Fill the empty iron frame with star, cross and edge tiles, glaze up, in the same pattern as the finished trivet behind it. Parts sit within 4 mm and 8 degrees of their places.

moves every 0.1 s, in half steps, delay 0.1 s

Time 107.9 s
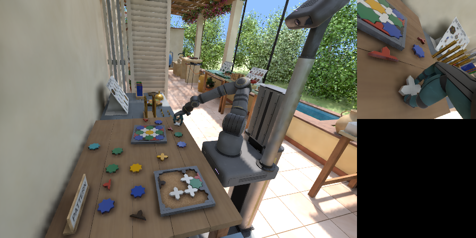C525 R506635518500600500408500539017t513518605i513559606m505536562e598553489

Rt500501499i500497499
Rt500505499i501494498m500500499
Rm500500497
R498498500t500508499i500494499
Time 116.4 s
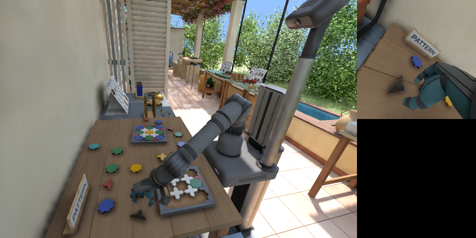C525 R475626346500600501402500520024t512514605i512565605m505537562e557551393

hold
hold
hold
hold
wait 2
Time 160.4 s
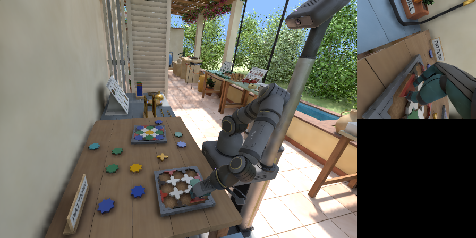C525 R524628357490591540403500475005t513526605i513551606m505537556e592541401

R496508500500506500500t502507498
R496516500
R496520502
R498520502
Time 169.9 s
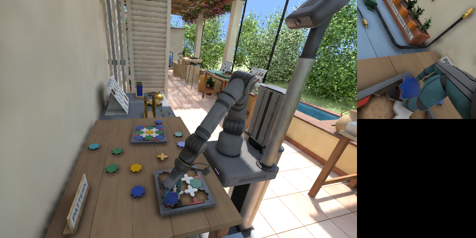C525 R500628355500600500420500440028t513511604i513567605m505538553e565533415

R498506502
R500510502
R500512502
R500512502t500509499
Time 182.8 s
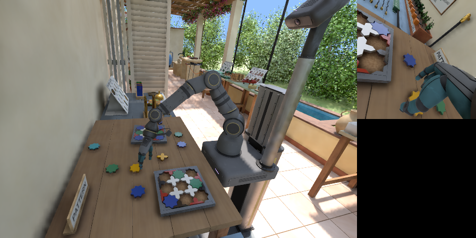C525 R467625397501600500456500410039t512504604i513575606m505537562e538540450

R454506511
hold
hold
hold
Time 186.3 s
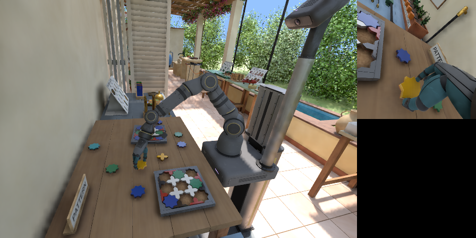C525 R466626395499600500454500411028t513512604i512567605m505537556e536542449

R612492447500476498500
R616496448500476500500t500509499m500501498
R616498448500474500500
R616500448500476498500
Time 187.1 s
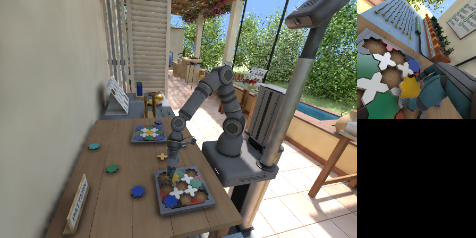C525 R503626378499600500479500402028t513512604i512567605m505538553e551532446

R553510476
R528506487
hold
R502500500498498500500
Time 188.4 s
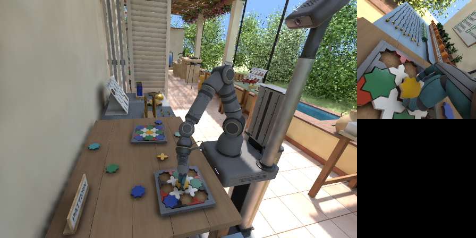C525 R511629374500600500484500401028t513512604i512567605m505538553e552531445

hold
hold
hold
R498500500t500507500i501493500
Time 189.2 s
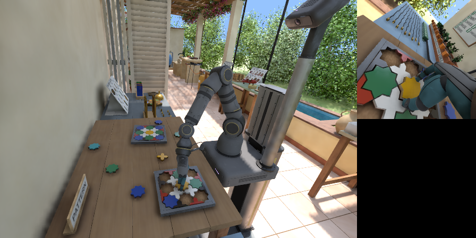C525 R511630374500600500485500401030t512511604i512568605m505538553e551532446

Rt500498500i500503500
Rt500494500i500506500m500500501
Ri500506500m500499504
Ri500503500m500498506
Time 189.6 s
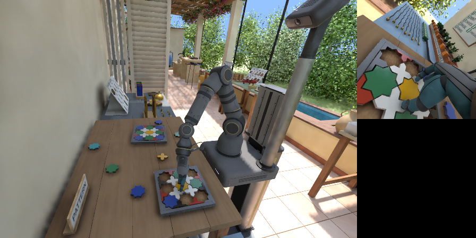C525 R511630374500600500484500401036t512507604i512573605m505538553e551532446

Rm500499506
R500496502m500500505
R500484502m500500504
R496472500
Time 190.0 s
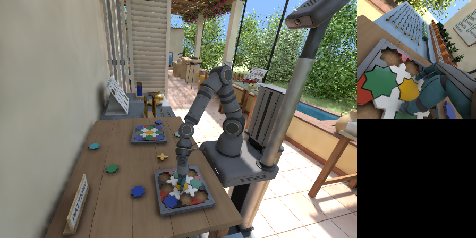C525 R511630374500600500484500401039t512504604i512575605m505536560e551532446

R482470497500496500500
R464476495500492500500
R438484490500486500500
R416490487500482500500
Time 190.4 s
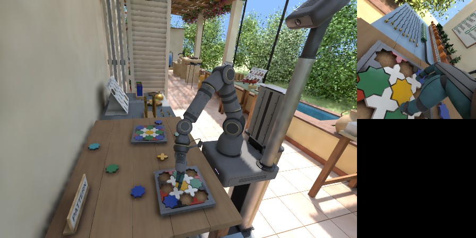C525 R508626373500600500487500401039t512504604i512575605m505536562e553531445

R398496485500478500500
R390498485500476500500
R386500482500474500500
R384502482500474500500
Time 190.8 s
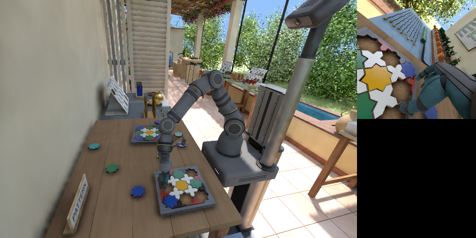C525 R492625371500600500500500400039t512504604i512575605m505536562e540538444

R388504482500474502500
R396508485500478502500
R414508487500482502500
R432508492500486502500
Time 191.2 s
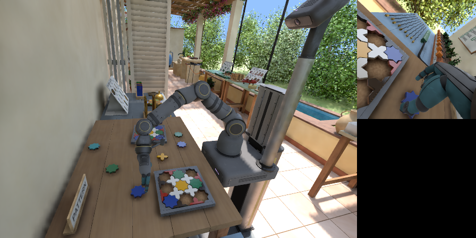C525 R474625368500600500514500401039t512504604i512575605m505536562e526551439

R458504495
R480502497500496502500
hold
hold
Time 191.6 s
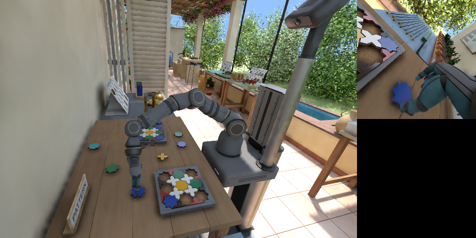C525 R467627366500600500519500402039t512504604i512575605m505536562e521559435

hold
R500512502
R500524502
R500536502
R500540502
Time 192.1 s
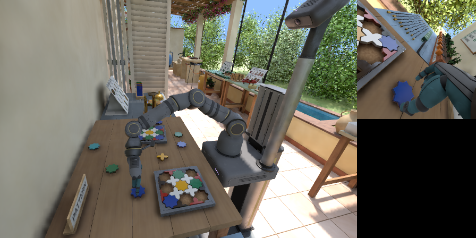C525 R467628367500600500519500402039t512504604i512575605m505536562e521560435

R500534500
R500526500
hold
hold
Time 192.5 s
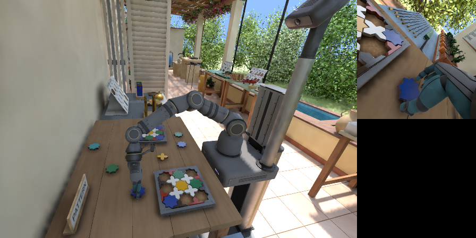C525 R467634367500600500519500402039t512504604i512575605m505536562e519562435

R500500502
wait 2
Rt500505500i500495500
hold
Ri500495500
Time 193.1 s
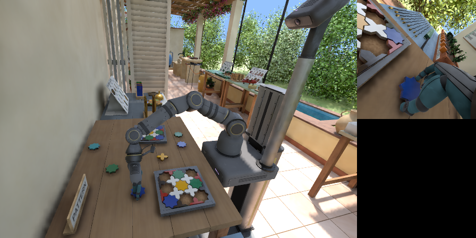C525 R467635367500600500519500402038t512504604i512574605m505536562e519562435

Rt500504500i500495500
Rt500504500i500495500
Rt500504500i500495500
Rt500501500i500498500
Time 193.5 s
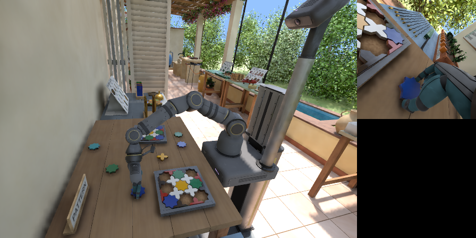C525 R467635367500600500519500402029t512510604i512567605m505536562e519562435

Rt501505500i501495500m500500499
Rt501508499i501492499m500500497
hold
R500492500t501509499i501491499m500500497
R500478500t500509499m500500497
R508462506500504500500
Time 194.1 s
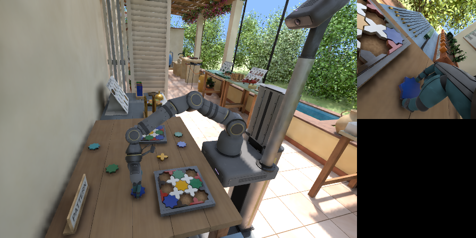C525 R467635367500600500519500402028t513511604i513566605m505536559e519562435

R525452519500510500500m500500497
R549452538500518500500
R572462556500526498500
R590476567500534498500m500500498
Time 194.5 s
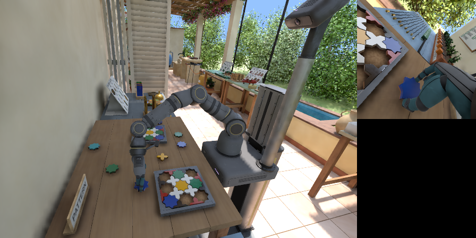C525 R472627370499600500513500401028t512511604i513566605m505536556e523555438

R600494573500538498500
R594506569500536500500
R578514558500528498500m500501499
R553514542500520498500
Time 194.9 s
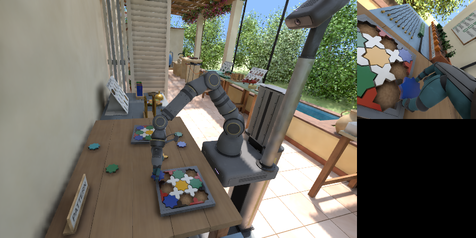C525 R487626381499600500492500400028t512511604i513566605m506536554e538540448

R529510523
hold
hold
hold
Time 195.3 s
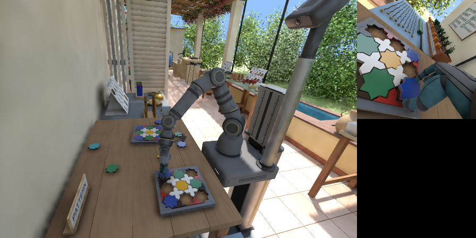C525 R492628385500600500486500401028t512511604i513566605m505537553e544536450

R500502500
R498504500
R498508500
R498510502
R500512502
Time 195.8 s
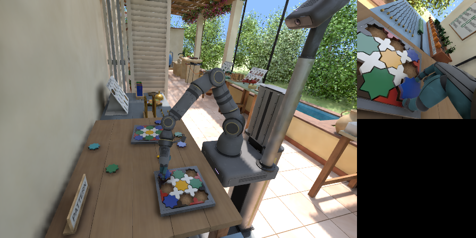C525 R492629385500600500486500401028t512511604i513566605m505537553e544536450

R500510500
R500506500
Rt501509500m500501499
hold
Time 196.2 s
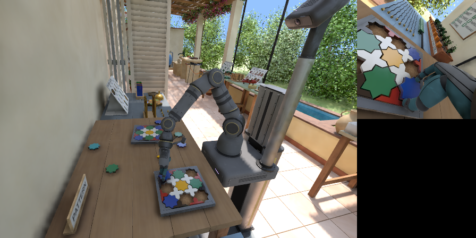C525 R492630385500600500486500401028t512511604i513566605m505537553e543537451

hold
Rt501504500i500496500
Rt500500499i500499500m500499501
Rt500499500i500501500
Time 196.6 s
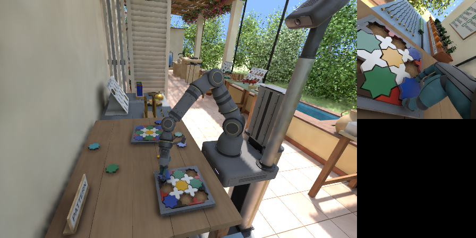C525 R492630385500600500486500401029t513511605i513567605m505538553e543537451

Rt499498500i500502500
Rt500498500i500502500
Rt500498500i500503500
Rt500495500i500506500m500500503
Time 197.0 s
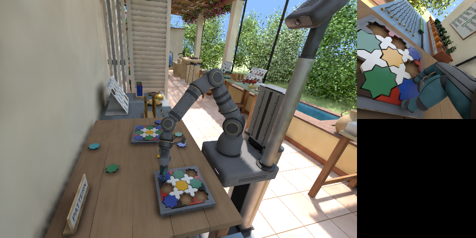C525 R492630385500600500486500401032t513508605i513569605m505537553e543537451

Rt500496500m500500505
Rm500499506
Rm500500505
R500492500m500500504
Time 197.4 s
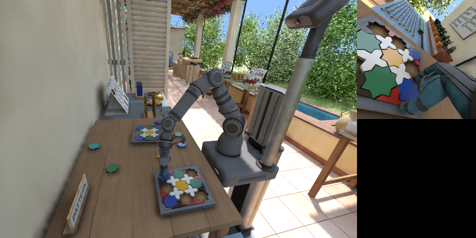C525 R492630385500600500486500401038t512504605i513574605m505537559e543537451

R500478500
R502470510
R507472528
R514482554
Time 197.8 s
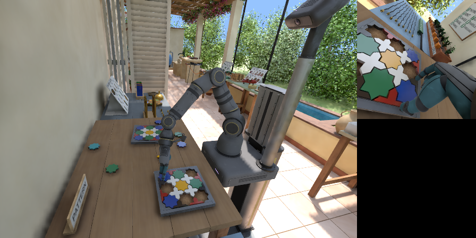C525 R493627386500600500486500401039t513504604i513574605m505537562e544536450

R524488579e554476510
R529494599e562474510
R534496613
R536498619502498500500
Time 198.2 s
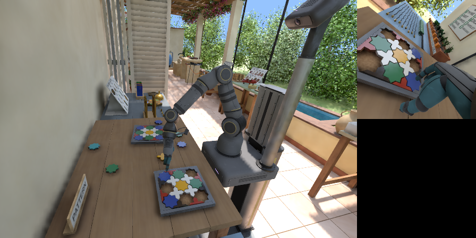C525 R496625398500600500486500401039t513504604i513574605m505537562e552532452

R536500623
R538500623
R538500625500498498500
R538500625
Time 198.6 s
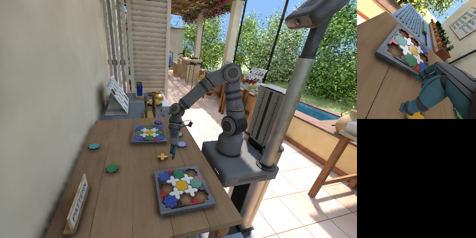C525 R502625419499600500487500401039t513504604i513574605m505537562e562529451

R536500625
R536502621
R534504617502498498500
R531506603
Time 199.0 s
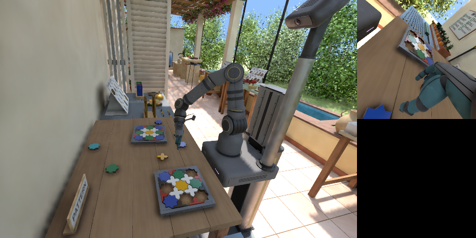C525 R508625439499600499487499401039t513504604i513574605m505537562e567528451

R525508585
R518508559
R509504534
R502502514500498500500
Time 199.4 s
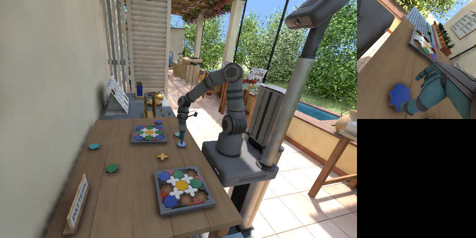C525 R513626452500600500488500401039t513504604i513574605m505537562e567529455

R500500504
hold
hold
R498512500
R498526500
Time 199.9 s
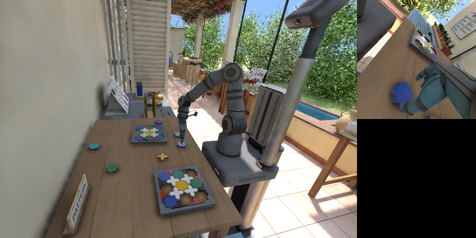C525 R513626453500600500489500401039t513504604i513574605m505537562e567529456

R498538500
R498540500
R498534500
R498526500
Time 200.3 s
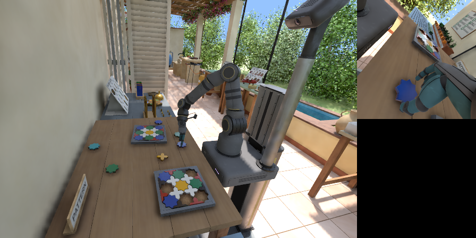C525 R513631453500600500489500401039t513504604i513574605m505537562e565530460

hold
hold
R500502500
hold
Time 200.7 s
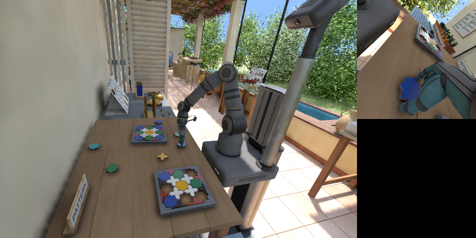C525 R513635453500600500489500401039t513504604i513574605m505537562e564532463

hold
hold
hold
R496500500
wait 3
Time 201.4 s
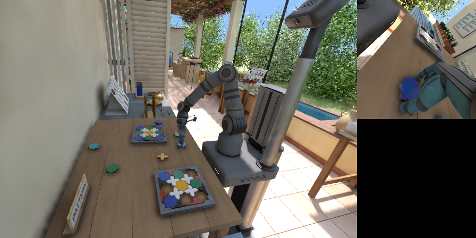C525 R512635453500600500489500401039t513504604i513574605m505537562e564532463

hold
Rt500505500i500496500
hold
Ri500496500
Rt500504500i500496500
Rt500504500i500495500
Rt500504500
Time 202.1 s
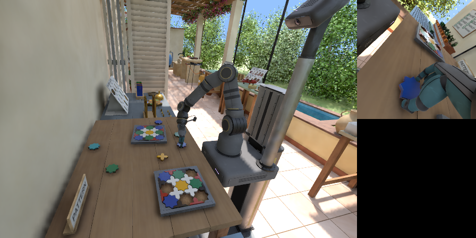C525 R512635453500600500489500401031t513509604i513569605m505537562e564532463

Rt500499500i500499500
Rt500504500i500496500
Rt501508499i501492499m500500497
hold
R500492500t501509499i501491499
R500478498t500509499m500500497
R502464490500498500500
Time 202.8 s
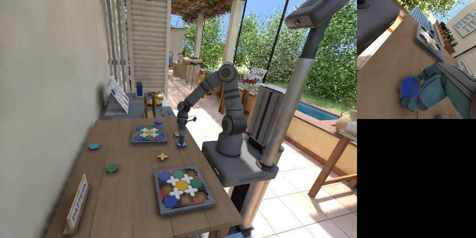C525 R512635453500600500489500401028t513511604i513567605m505537559e564532463

R505454472500494500500m500500497
R510454446500488500500
R515464420500480498500m500500498
R519476399500476498500
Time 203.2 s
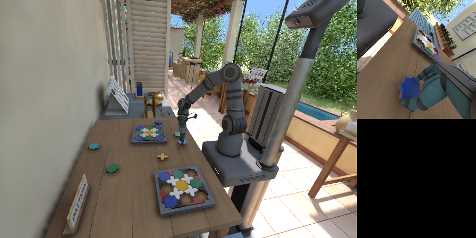C525 R513628449499600500491500400028t513511604i513567605m506537556e567529455

R520486385500472500500m500500498
R522492379500470500500
R524498375498470500500
R524500375498470500500m500501499
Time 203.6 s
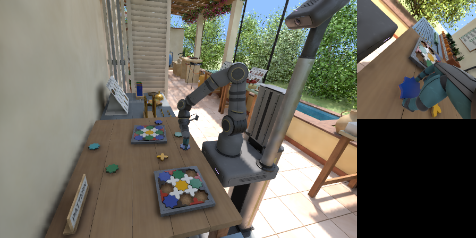C525 R517625432500600501506501400028t513511604i513567605m506537554e569527443

R524500373498470500500
R524500375498468500500
R524500373498468500500
R524498373498468500500e459506541
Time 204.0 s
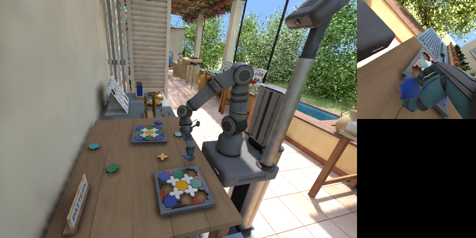C525 R521625411500600501524501403028t513511604i513567605m506538553e570527438

R522498373498470500500e436514556
R522498373498470500500
R522498373498470500500
R522502375498470500500
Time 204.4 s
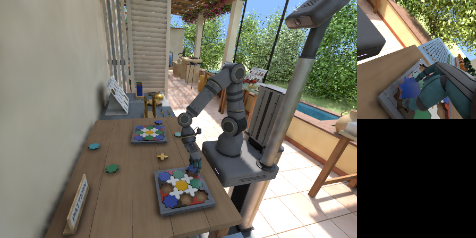C525 R525625390500600501541501409028t513511604i513567605m506538553e562528445

R520508381498472500500
R517514396498476500500
R515516416498480500500
R510514442
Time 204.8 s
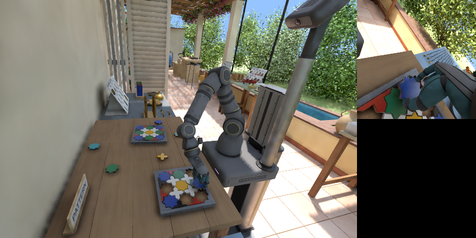C525 R529626370500600501555501417028t513511604i513567605m506538553e547534444

R505508468498494500500
hold
hold
hold
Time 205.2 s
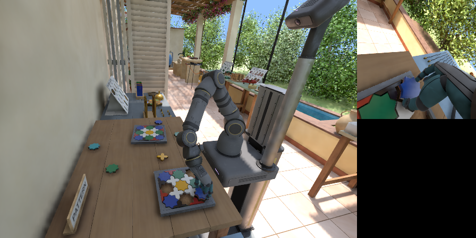C525 R530628363500600500560500420028t513511604i513567605m506538553e541537440

R498500500
R498504502
R498508502
R498510502
R498510500t501509499
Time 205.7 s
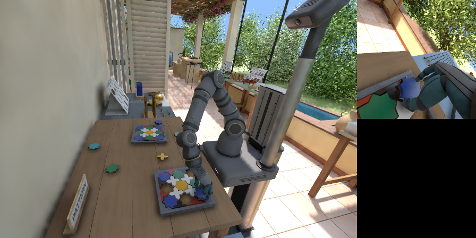C525 R530629363500600500560500420028t513511604i513567605m506538553e541538440

R498508500
hold
R500502502
hold
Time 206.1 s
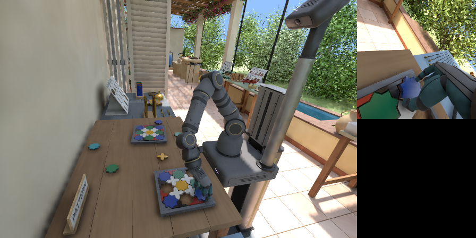C525 R530630363500600500560500420028t513511604i513567605m506538553e539538440

hold
hold
Rt501504500i500496500
Rt500499500i500499500
Ri500501500
